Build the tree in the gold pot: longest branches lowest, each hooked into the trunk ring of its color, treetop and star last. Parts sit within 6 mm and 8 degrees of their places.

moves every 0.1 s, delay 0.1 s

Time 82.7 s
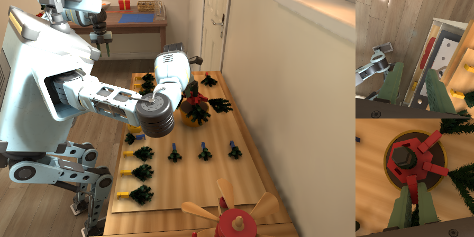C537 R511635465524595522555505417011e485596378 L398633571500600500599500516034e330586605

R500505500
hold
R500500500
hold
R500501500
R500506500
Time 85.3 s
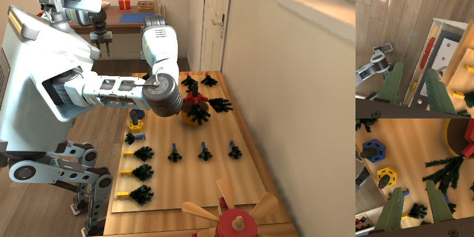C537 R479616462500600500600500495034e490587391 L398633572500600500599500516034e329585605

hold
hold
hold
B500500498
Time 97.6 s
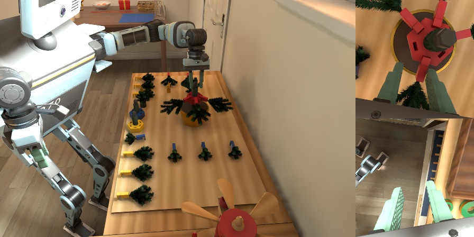C537 R412616355500600500540500408034e353588313 L526633486506596472403500477034e473595558

L530504515501456500500
L526509514502451500500e503497497
L523510512501450501500
L521510512501450501500
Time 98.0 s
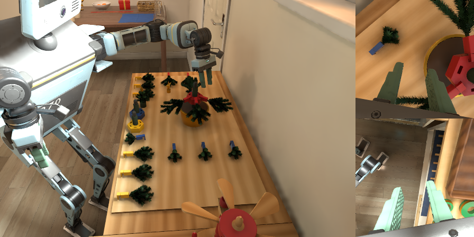C537 R412616355500600500540500408034e353588313 L538636491521596484440500420034e475594556

L520511512501450501500
L518512512501450500500
L516512511501450500500
L515512510500450501500e513500479
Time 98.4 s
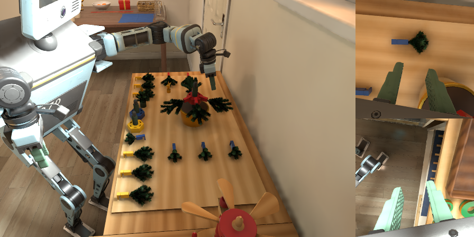C537 R412616355500600500540500408034e353588313 L546641496525597503511500401034e479595549

L514513509499450501500e512500479
L512514509499450500500e513502477
L510515508500450501500e512505476
L509514507499449500500e512504475
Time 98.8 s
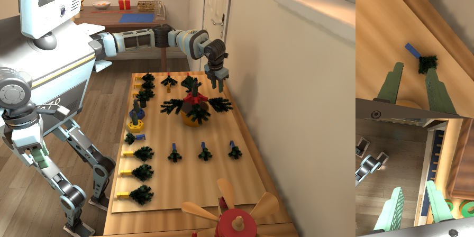C537 R412616355500600500540500408034e353588313 L552647500515597517576500435034e484596539

L507516506499451500500
L505516504499454500500
L503519503500460500500
L501516502500473500500
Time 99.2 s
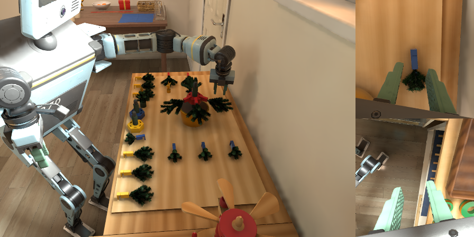C537 R412616355500600500540500408034e353588313 L554654502500598521600500498034e488600529

L500511500499487499500
L500506500500495499500
hold
hold
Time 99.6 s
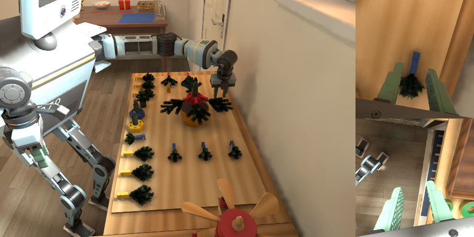C537 R412616355500600500540500408034e353588313 L554657502498598521599499510034e488601528

hold
L500507501
L500516501499499500500
L500523502
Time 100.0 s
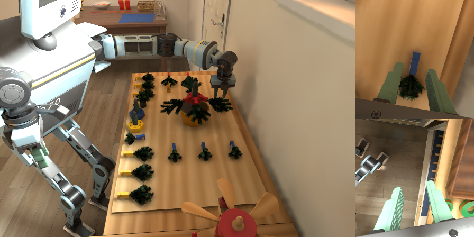C537 R412616355500600500540500408034e353588313 L554661503498598521599500511034e488603528

L500525501
L500518500
L500510500500500500466
hold
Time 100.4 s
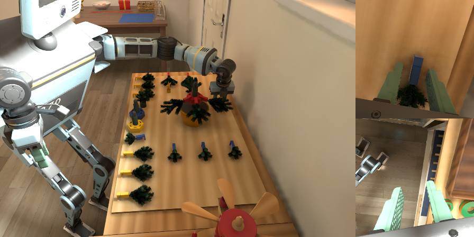C537 R412616355500600500540500408034e353588313 L554668503498598521599500511027e488606527

hold
hold
hold
L503496501500502500500
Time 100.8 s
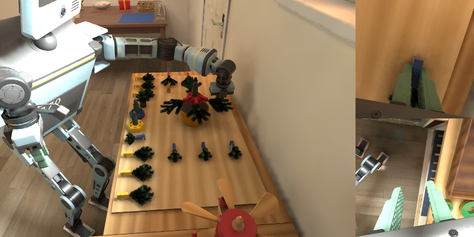C537 R412616355500600500540500408034e353588313 L554669503498598521599500511011e488606527

L507492504500507500500
L514487514500518500500
L520485526500530500500
L519485538500538500500
